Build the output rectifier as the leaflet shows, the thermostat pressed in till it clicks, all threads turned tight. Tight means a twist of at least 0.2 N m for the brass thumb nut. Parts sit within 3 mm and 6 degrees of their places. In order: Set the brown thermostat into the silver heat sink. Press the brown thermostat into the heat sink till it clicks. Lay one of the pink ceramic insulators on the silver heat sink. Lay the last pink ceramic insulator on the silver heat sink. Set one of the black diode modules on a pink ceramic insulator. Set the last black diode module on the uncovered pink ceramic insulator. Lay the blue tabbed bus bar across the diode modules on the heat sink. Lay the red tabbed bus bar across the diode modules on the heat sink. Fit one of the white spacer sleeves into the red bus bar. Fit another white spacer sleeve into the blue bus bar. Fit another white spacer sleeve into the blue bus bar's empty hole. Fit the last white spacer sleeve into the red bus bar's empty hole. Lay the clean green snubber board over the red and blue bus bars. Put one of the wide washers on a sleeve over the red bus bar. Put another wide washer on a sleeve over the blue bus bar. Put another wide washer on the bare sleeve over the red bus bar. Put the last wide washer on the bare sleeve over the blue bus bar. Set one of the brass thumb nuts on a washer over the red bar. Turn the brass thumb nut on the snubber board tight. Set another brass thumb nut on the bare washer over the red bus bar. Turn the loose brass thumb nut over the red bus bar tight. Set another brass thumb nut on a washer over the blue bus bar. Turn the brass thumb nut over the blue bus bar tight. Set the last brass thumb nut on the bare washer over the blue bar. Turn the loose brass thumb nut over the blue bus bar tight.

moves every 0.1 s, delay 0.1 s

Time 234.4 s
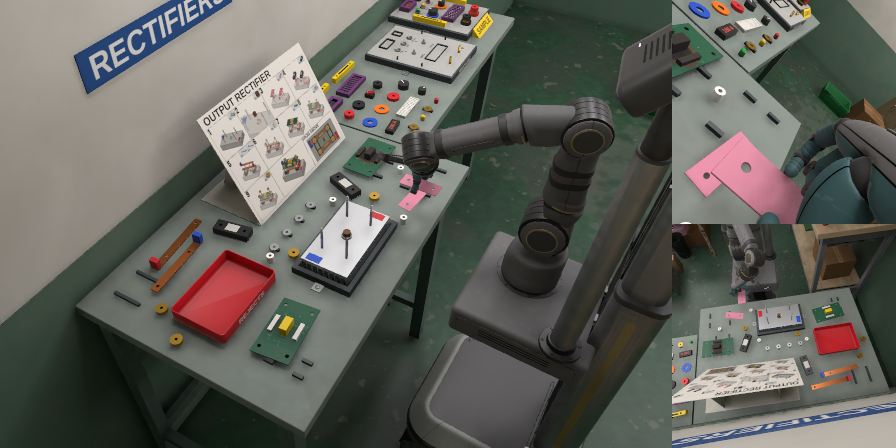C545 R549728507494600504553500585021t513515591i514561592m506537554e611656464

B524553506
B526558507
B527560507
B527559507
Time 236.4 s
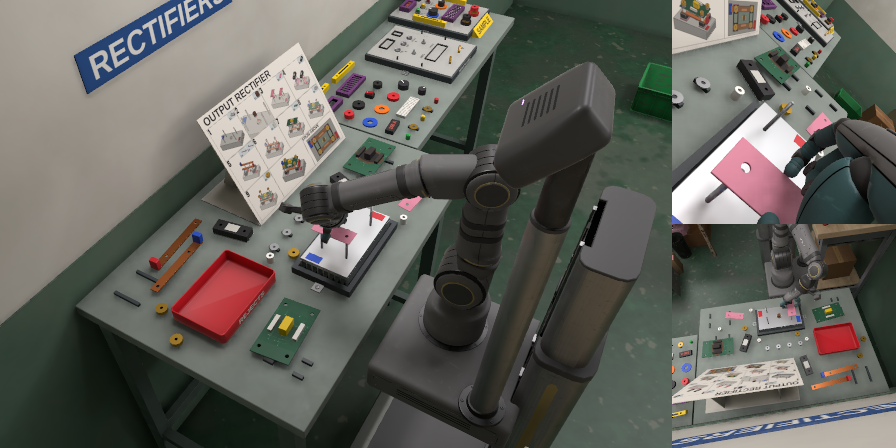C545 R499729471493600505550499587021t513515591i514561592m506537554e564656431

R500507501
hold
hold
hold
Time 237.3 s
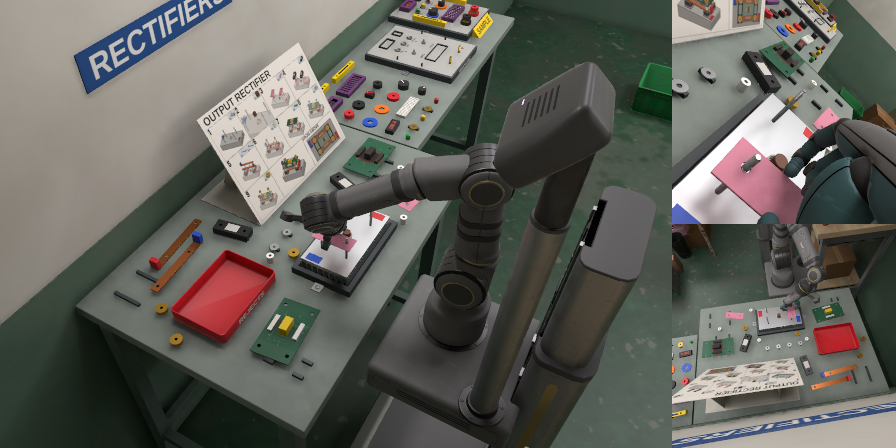C545 R499736471493600505550499587021t513515591i514561592m506537554e562656432

R501529501
R500521501
R500511501
hold
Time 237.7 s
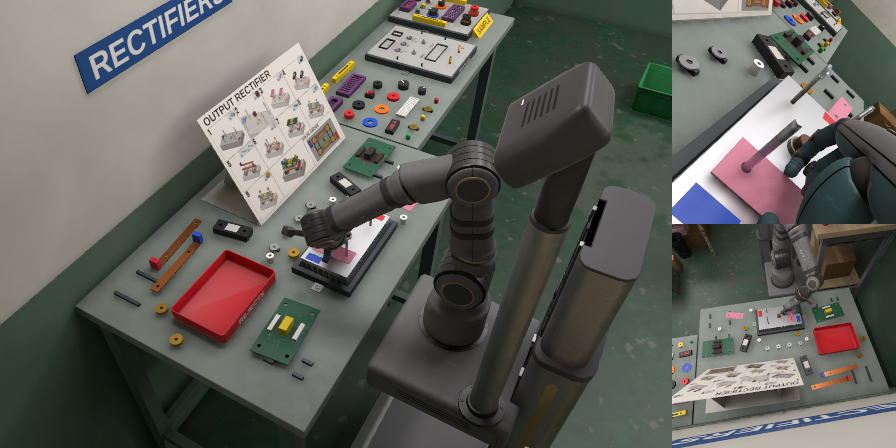C545 R499746471493600506550499587021t513515591i514561592m506537554e556656434

hold
hold
Ri500497500
Rt500501500i500499500
Rt500499500i500501500
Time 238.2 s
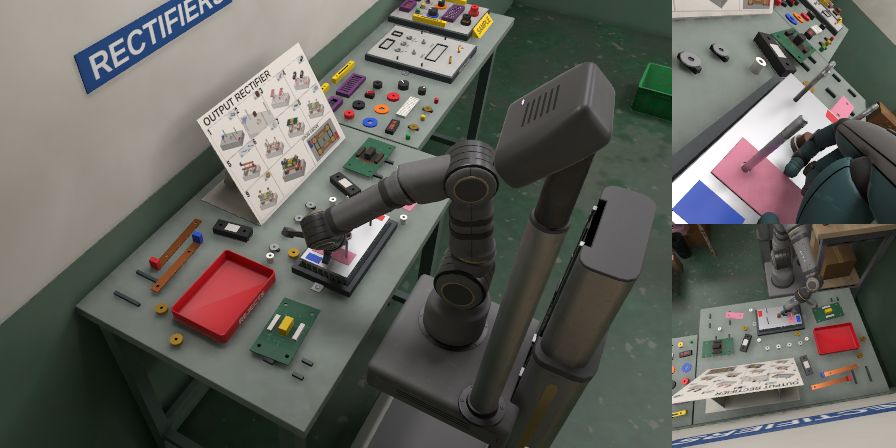C545 R499747472493600505550499587021t513515591i514561592m506537554e556657435

Rt500498500
Rt500497500i500502500
Rt499495500i499507500m500499503
Rt498495500i499507500m500500505
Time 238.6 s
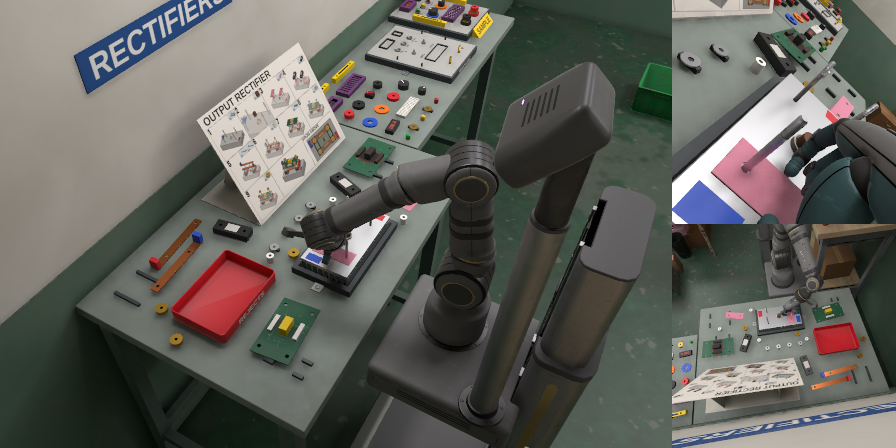C545 R499746472493600505550499587023t513514591i514562592m506537554e556657435

Rt499497500m500500505
Rt500499500m500500505
Rm500500504
R500496501
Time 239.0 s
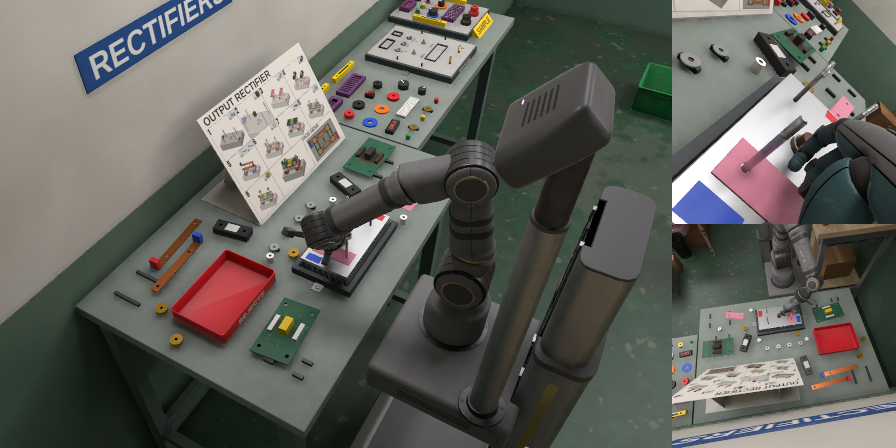C545 R499746472493600505550499587030t512510591i513568592m506537559e556657435

R498479506499497499500
R496460514498493497500
R498445530495485494500
R504442546492477491500
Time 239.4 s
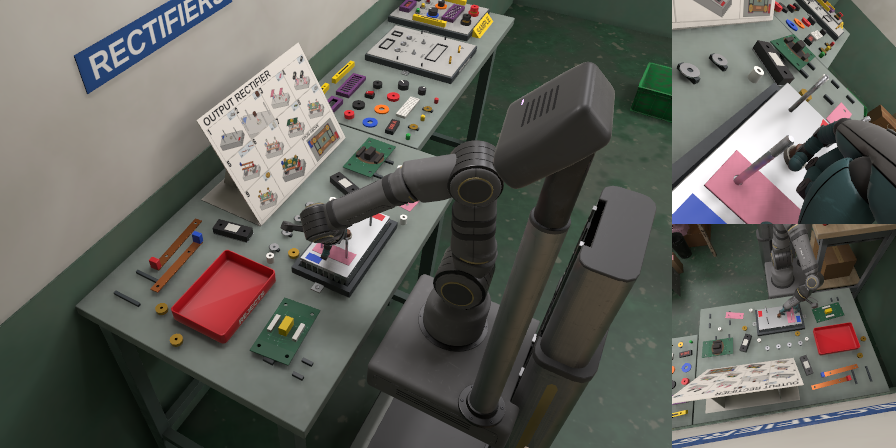C545 R498741473494600504547499588031t512510591i513569592m506537562e559656434

R517453561489470491500
R529468569487464493500
R540487572487462497500
R547501571488460500500
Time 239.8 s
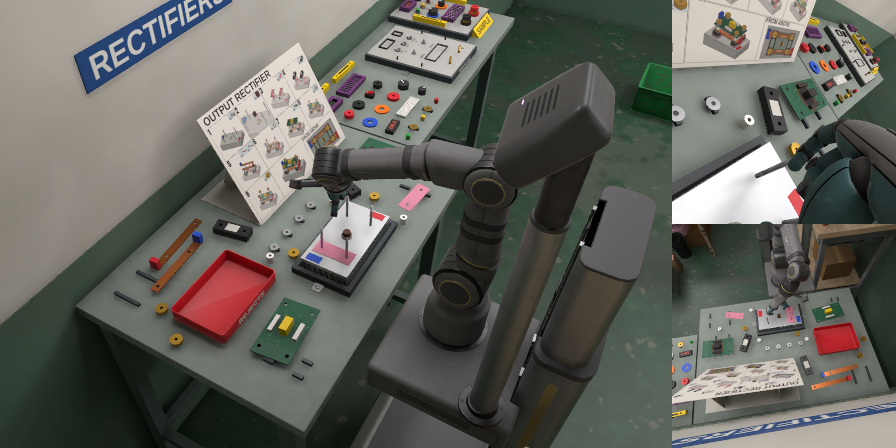C545 R503724491504600491518508598031t512510591i513569592m506537562e566656432

R551514567491461504500
R553522563495462507500
R552527553500465509500
R550528545504469509500
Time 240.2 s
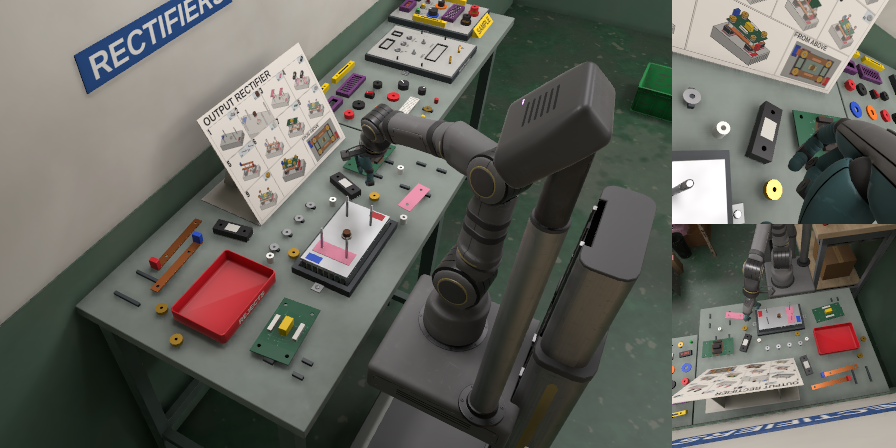C545 R517726511507598481478520595031t512510591i513569592m506537562e568656435

R548531537507472508500
R547534530509473507500
R548537525511474506500
R544538514512476505500
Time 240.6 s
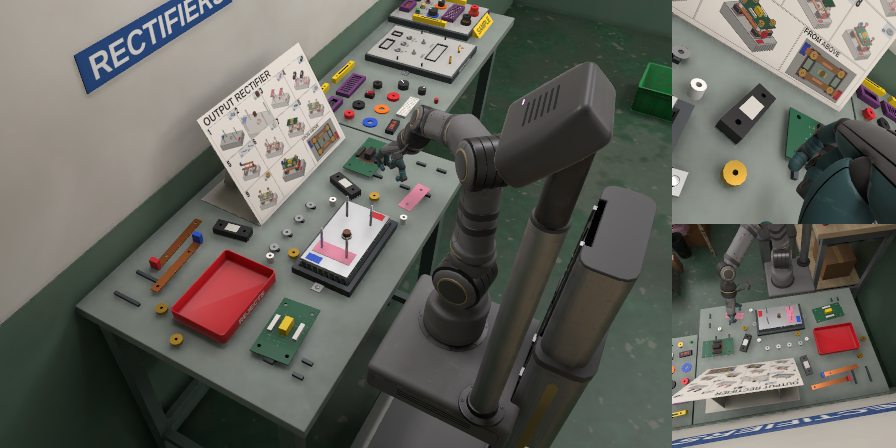C545 R537737527502599487440512579031t512510591i513569592m506537562e562657443

R539537503512479504500
R525527496509485503500
R513514496e495504511
hold
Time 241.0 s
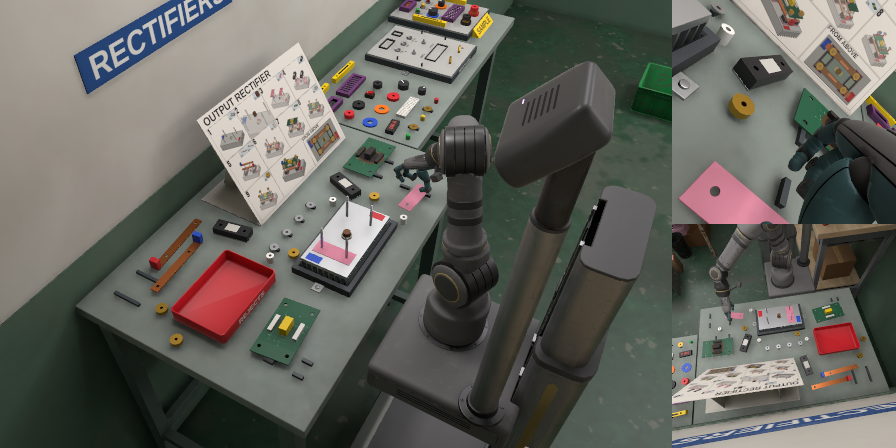C545 R551750530499600500422499563031t512510591i513569592m506537562e557659453

hold
hold
R498506498504502495500
R497513495508503492500
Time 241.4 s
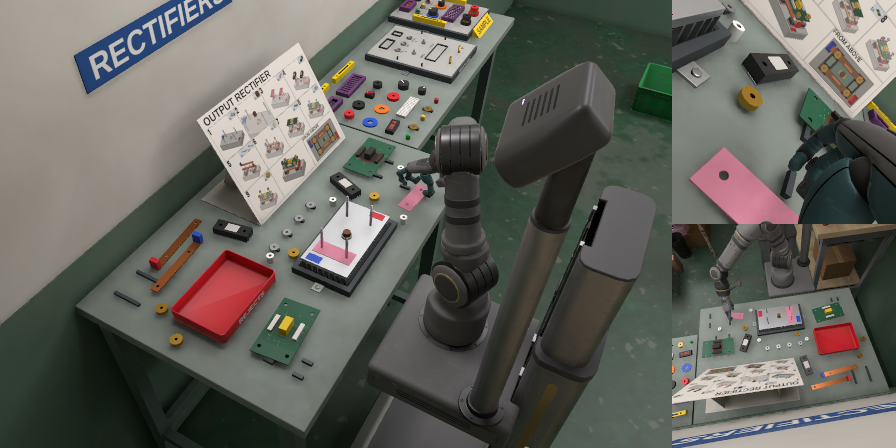C545 R552751529498600501420498561031t512510591i513569592m506537562e555660454

R497517494508503492500
R498517496
R500512499
hold
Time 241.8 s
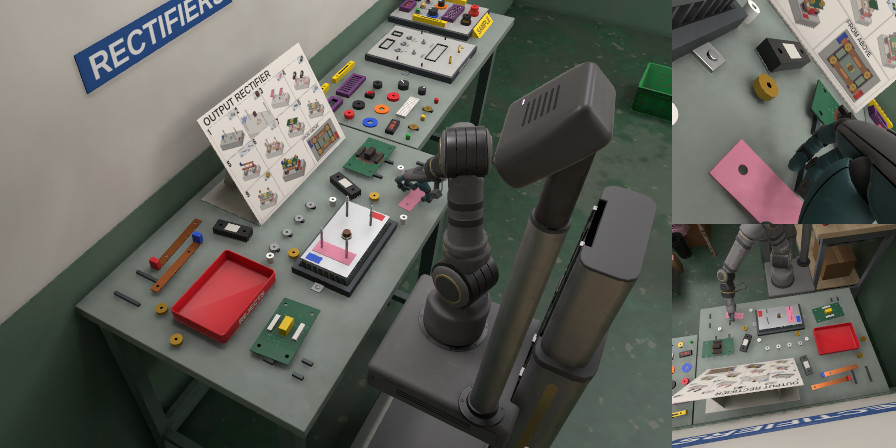C545 R551756528506599509422499563031t512510591i513569592m506537562e557659451

hold
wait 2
Rt501504499i500496499
hold
Ri501495500
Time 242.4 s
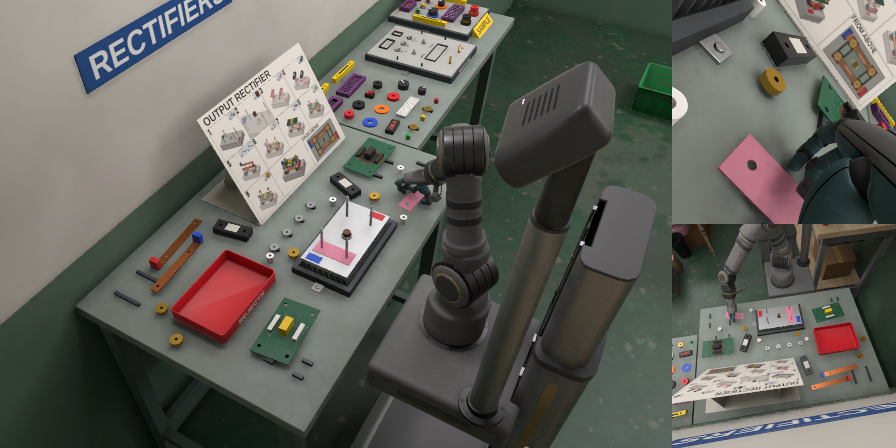C545 R551757528506599509422499563030t513510591i513568592m506537562e556659452

Rt501505500i501495500
Ri500495500
Rt500503500i500495500
Rt500498500i500499500
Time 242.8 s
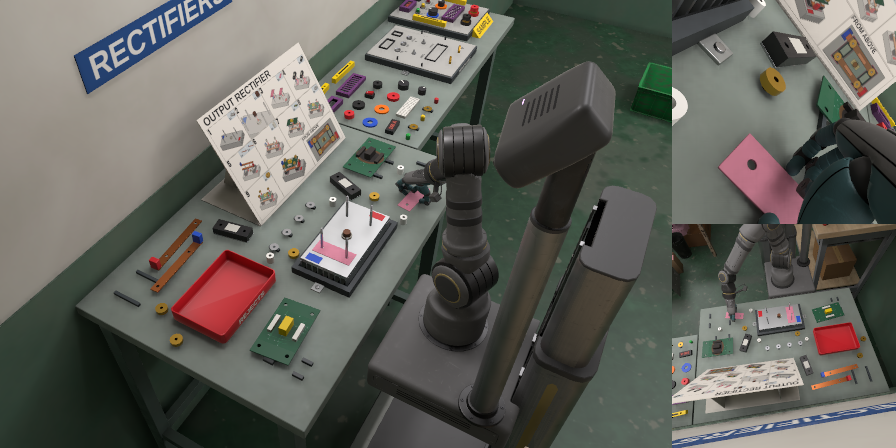C545 R551757528506599509422499563022t514515591i514562591m506537562e556659452

Rt499501499i500498499m500500499
R500498501t500502499i501497499m500500497
R500494501t500504499i501496499
R498484499500503501500m500500497
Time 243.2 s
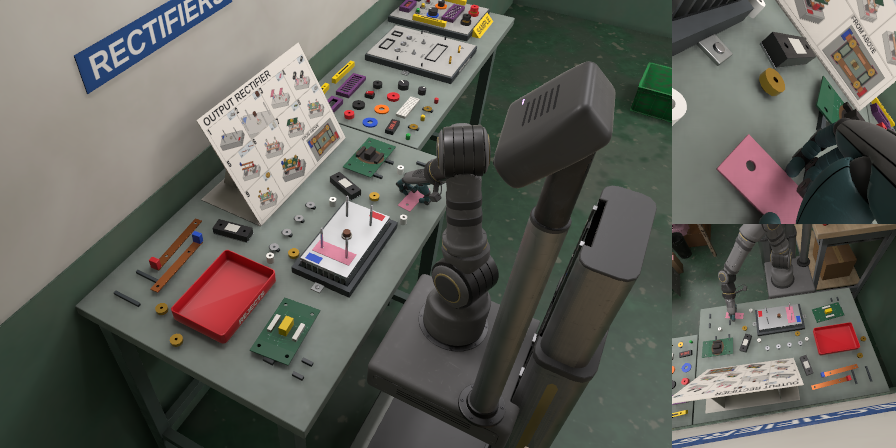C545 R551757528506599509422499563021t513515590i514561591m506537561e556659452

R495469497499509501500t500503500i500495499m500500497
R490459492498517501500
R483456488497523502500m500500497
R478457485498527503500e530499451
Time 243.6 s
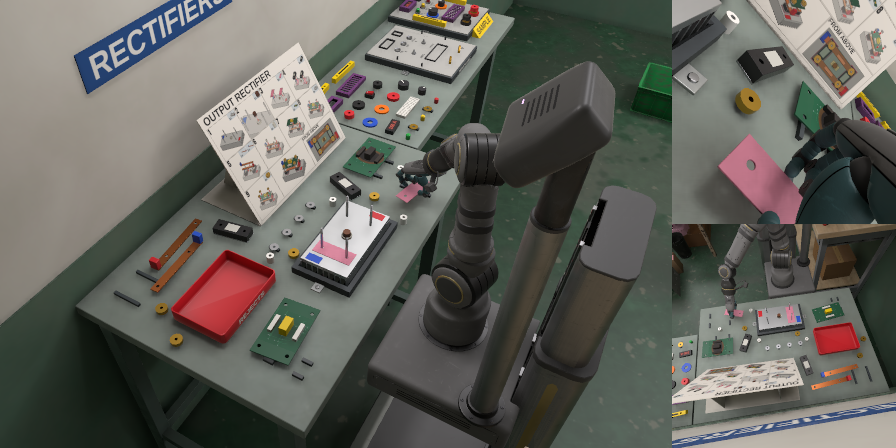C545 R549747526507600506430500572021t514516591i514561592m506537557e563657444

R474459483499531503500
R471465480499534503500
R467472477498536503500
R465477474498538504500
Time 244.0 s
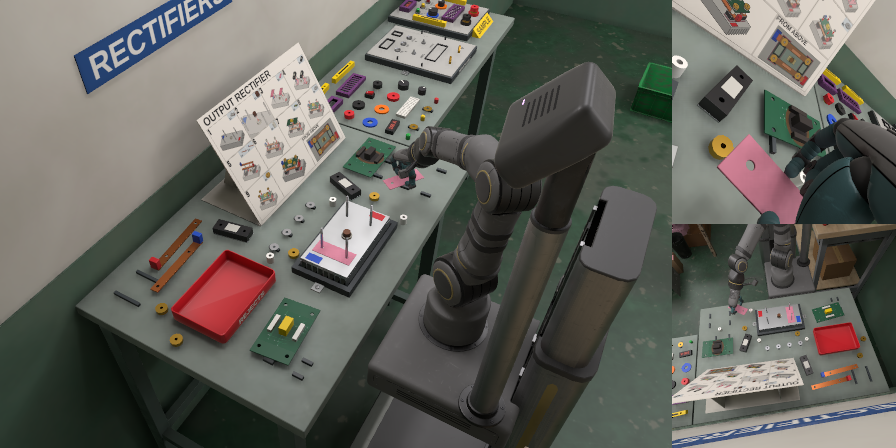C545 R540734520504600503460499592021t514516591i514561592m506537555e570657427

R460481470499544505500
R455484466499550506500
R452492465500552506500
R454500466501550506500
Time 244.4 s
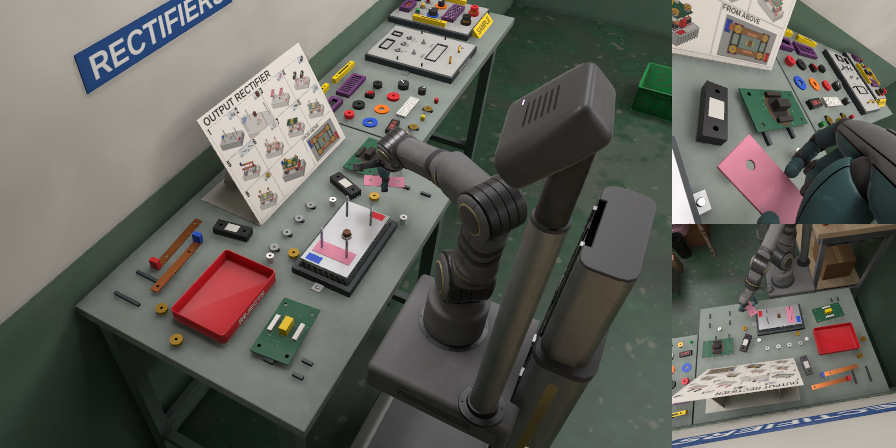C545 R527727509499600500512500599021t514516591i514561592m506537555e561659416

R466505474502536505500e480501505
R480504485502520503500
hold
R498500500500502501500
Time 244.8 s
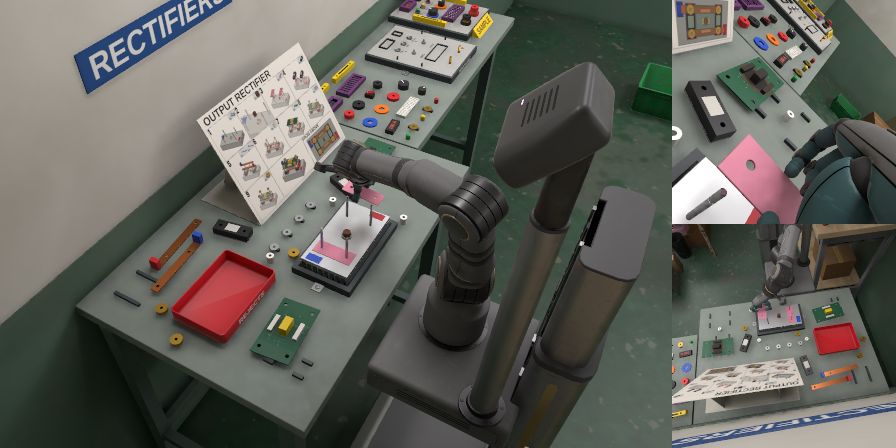C545 R516728501495600504549499587021t514516591i514561592m506537555e554659416

hold
R500500501
R497501496498498498500
R493501490497496494500
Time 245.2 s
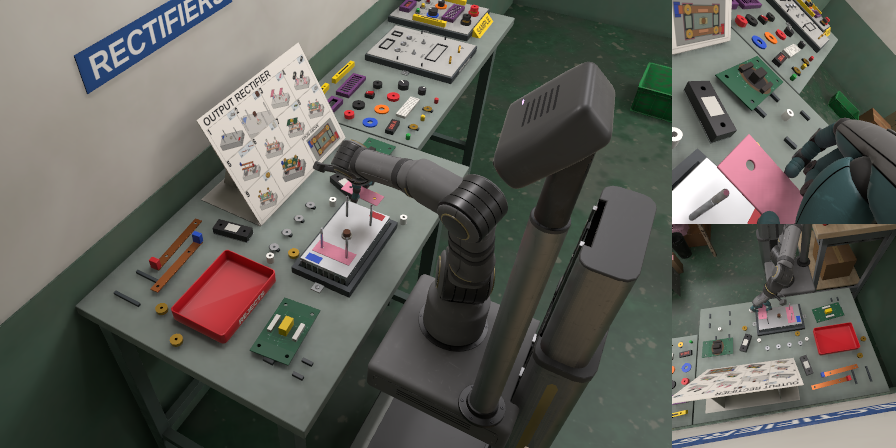C545 R516728501495600504550499586021t514516591i514561592m506537555e554659416

R492503489497496493500
R494505493
R498507497
R499507500
